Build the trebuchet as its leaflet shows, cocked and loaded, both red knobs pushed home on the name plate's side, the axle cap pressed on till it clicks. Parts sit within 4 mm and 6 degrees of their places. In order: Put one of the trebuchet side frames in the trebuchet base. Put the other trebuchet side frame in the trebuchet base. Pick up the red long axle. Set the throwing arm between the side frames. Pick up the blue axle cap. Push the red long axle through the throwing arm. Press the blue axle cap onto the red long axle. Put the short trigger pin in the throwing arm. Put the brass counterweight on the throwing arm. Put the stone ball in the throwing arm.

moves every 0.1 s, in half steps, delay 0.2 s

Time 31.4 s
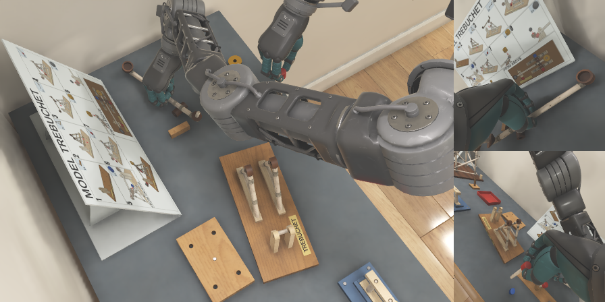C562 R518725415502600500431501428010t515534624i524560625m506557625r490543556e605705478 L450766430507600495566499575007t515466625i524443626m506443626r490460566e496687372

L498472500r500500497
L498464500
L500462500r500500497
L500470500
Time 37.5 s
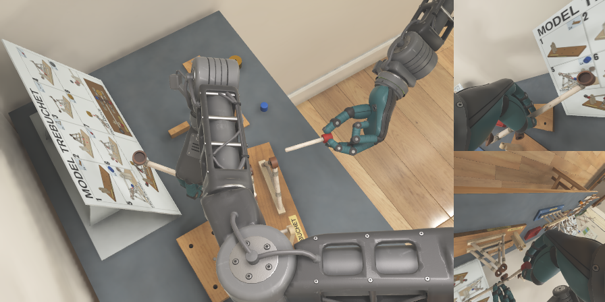C562 R541730379405501469527550418010t515534624i524560625m506557625r490543556e631688481 L476730356509600497540499592006t515465624i523444626m506444625r490457556e503666295

R512542504498500500500 L482458552498532504500e490430546
R502540502 L476448564496542506500e494414556
R492526498e504514492 L470438572494550508500e502408558
R484510496e484508494 L470438576494552508500e506426552
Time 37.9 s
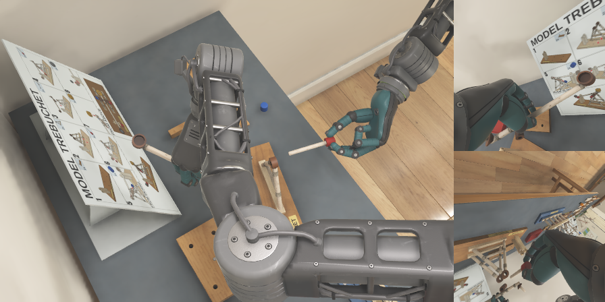C562 R543736379405501469527550418010t515534624i524560625m506557625r490543556e635690479 L474725362506600495552501585006t515465624i523444626m506444625r490457556e502658300

R488502496 L474442572496556508500e508446534
L482450560496558508500
L494462542494558508500
L502472530494558508500
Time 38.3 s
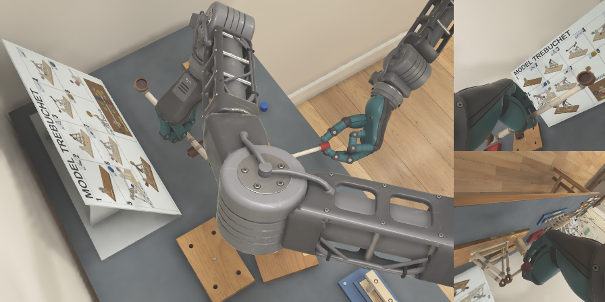C562 R541739379405501469527550418010t515534624i524560625m506557625r490543556e633693478 L467712378497599489580509559006t515465624i523444626m506444625r490457556e503642311

L508480520496558510500
L512484512496558510500
L516490506496558508500
L516492504496556508500
